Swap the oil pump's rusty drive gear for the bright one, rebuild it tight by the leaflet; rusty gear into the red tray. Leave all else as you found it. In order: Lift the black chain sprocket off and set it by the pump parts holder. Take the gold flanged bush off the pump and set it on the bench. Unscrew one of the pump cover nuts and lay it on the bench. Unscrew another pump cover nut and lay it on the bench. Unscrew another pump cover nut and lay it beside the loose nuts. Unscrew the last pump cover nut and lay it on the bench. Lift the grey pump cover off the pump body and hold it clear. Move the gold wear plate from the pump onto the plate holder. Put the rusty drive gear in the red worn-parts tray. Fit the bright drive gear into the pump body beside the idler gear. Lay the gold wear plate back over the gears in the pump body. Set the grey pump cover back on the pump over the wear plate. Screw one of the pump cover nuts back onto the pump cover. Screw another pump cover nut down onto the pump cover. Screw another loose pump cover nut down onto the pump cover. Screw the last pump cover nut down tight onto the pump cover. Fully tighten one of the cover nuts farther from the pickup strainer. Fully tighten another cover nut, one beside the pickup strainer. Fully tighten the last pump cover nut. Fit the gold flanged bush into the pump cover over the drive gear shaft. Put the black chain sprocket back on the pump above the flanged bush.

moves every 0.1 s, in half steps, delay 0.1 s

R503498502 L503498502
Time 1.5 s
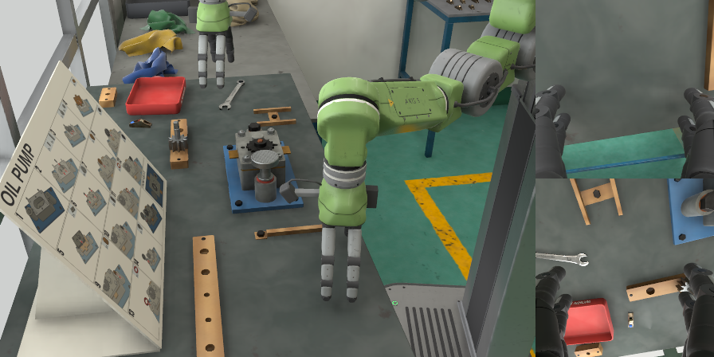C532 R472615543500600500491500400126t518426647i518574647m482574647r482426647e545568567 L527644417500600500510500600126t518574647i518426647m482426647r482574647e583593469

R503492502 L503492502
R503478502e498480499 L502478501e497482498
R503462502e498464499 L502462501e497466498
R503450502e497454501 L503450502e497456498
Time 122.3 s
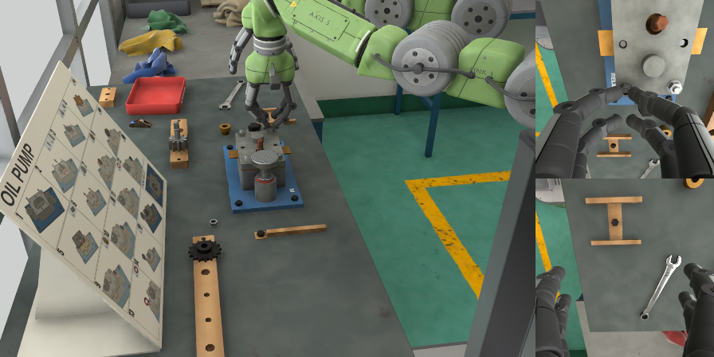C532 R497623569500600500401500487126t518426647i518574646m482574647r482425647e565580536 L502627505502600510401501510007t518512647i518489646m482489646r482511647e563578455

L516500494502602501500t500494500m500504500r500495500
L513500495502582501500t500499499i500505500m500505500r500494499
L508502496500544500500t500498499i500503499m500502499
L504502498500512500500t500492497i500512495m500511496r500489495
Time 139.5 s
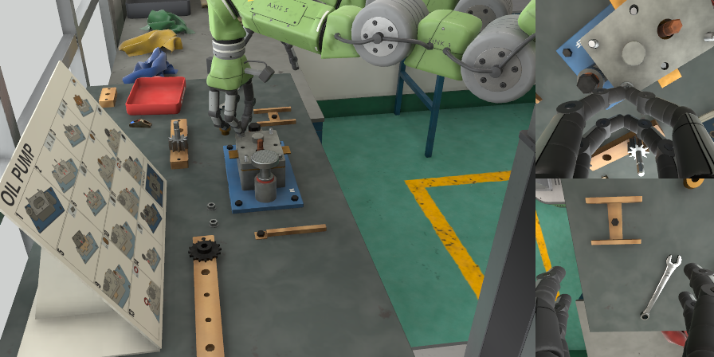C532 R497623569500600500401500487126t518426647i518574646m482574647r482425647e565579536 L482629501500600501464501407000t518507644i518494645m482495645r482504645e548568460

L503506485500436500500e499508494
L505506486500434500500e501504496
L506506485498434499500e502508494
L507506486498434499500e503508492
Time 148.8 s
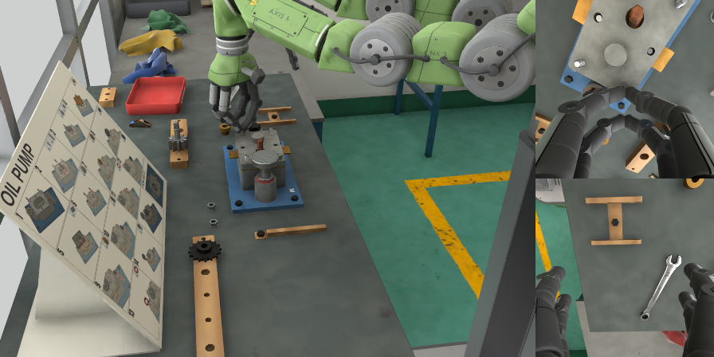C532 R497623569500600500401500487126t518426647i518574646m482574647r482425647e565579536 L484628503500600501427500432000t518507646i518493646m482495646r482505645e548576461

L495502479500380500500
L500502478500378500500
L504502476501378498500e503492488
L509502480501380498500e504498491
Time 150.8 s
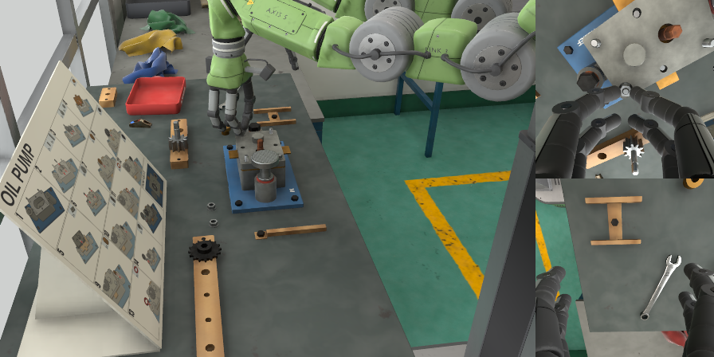C532 R497623569500600500401500487126t518426647i518574646m482574647r482425647e565580536 L483628502500600500439501421005t518511647i518490647m482490647r482511646e549575461

Re497498501 L509502504500550500500i500501499m500505500r500495500e498514506
Le499512502
L501502496500496500500t500494498i500508496m500507497r500494497
L497500493500466500500t500485493i500520490m500518489r500483490
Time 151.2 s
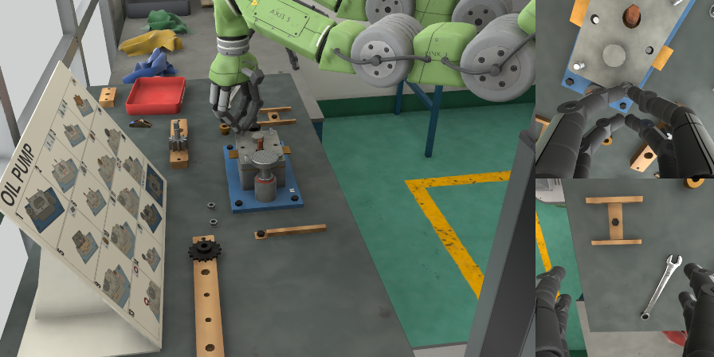C532 R498623569500600500401500487126t518426647i518574646m482574647r482425647e565579536 L484628503500600500416500445002t519510647i518492647m482494647r482507647e549577461

L493500488500422500500t500479489i500530482m500528481r500473482
L492500483500390500500t500480489i500531481m500529481r500471482
L495500479500382500500
L500500478500382500500e501492488
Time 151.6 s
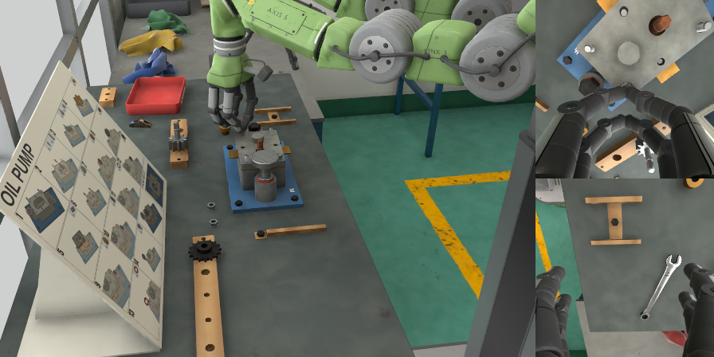C532 R497623569500600500401500487126t518426647i518574646m482574647r482425647e565579536 L482628501500600500462500408000t519507646i518494646m482496645r482506645e548573460

L504500476500380500500e501500491
L510502478500380500500
R504498498 L513502480500382500500
L517502482501382498500
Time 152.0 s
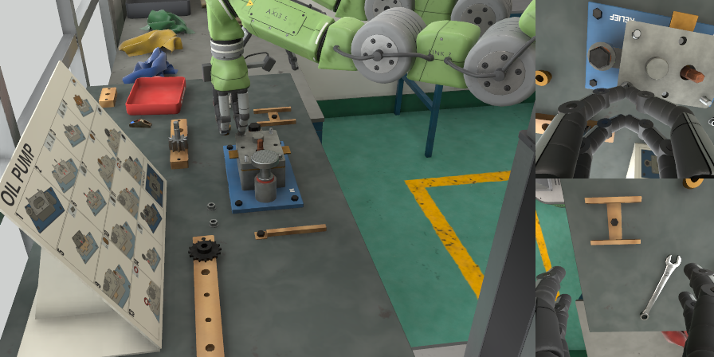C532 R497623569500600500401500487126t518426647i518574646m482574647r482425647e565579536 L482628498500600501537501407000t519507646i518494646m482496645r482506645e549573458

L519502486499382497500
L518500491498410499500t500482490i500528483m500525484r500475485
L512500496498458499500t500490495i500516492m500513493r500487493
L504500501500518500500t500501500i500500499m500498500r500501500
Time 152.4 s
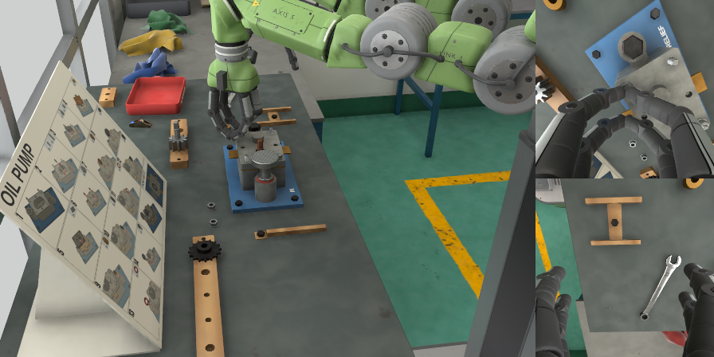C532 R497623569500600500401500487126t518426647i518574646m482574647r482425647e565579536 L484628495500600500592500461000t519507646i518494646m482496645r482506645e552571456

L497500505500574500500t500505501i500494500m500492501r500506501
L493500510500608500500i500494501
L494498513500620500500t500505501i500494501
L494498515500620500500t500504501
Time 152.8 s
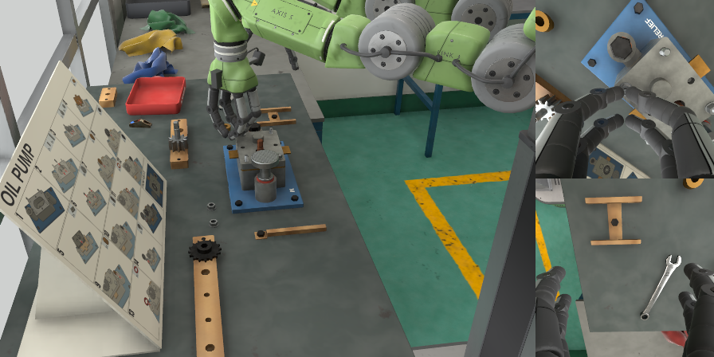C532 R497623569500600500401500487126t518426647i518574646m482574647r482425647e565579536 L483628496500600500569500428004t519510646i518490646m482490646r482510646e550571457

L497498515500620500500t500502500i500499500
L502498516501618503500t499500500
L506496516501618503500t500499500i500501500
L510498514500618500500t500495500i500505500m500505500r500496500
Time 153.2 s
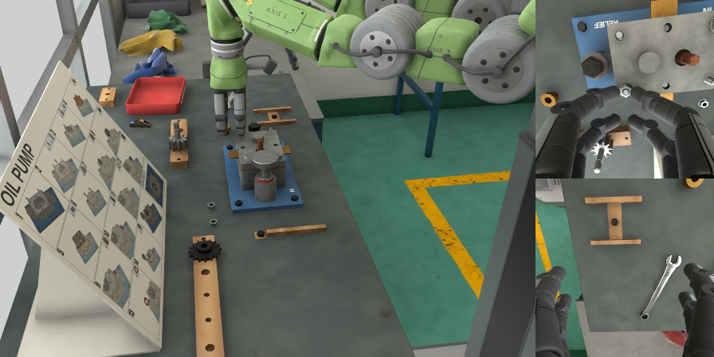C532 R497623569500600500401500487126t518426647i518574646m482574647r482425647e565579536 L482628500500600500489500401010t518513647i518487647m482488646r482512646e548573460

L513498513500618500500t501500500
L513500509502592501500t500501500i500505500r500496500
Re496498502 L508502503502546501500i500506500m500505500r500496500e501518503
L504500498500514500500i500501500r500496500
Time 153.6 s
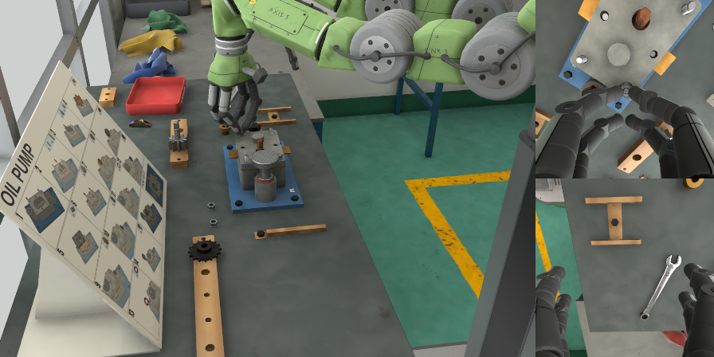C532 R497623569500600500401500487126t518426647i518574646m482574647r482425647e565579536 L484628503500600500419500442005t519512647i518491647m482492647r482508646e549576461

L502500497t500493497i500509496m500508496r500492496
Lr500493496
L501500496500496500500t500493498i500509496m500508496r500492496
Lt500496499i500509496m500509496r500492496
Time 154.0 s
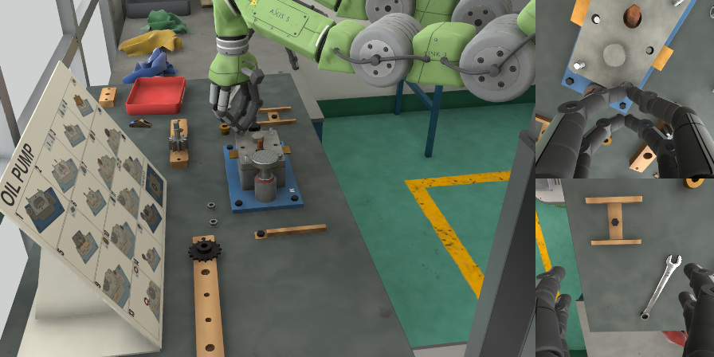C532 R497623569500600500401500487126t518426647i518574646m482574647r482425647e565579536 L484628503500600500417501444000t518508645i518494646m482494646r482506646e548576462

L498500492500470500500t500495498i500510495m500510495r500490495
L493500488500424500500t500494498i500512495m500512495r500489495
L492500483500392500500t500493497i500513494m500513494r500488494
L495500479500382500500t500492497i500514493m500514493r500487494
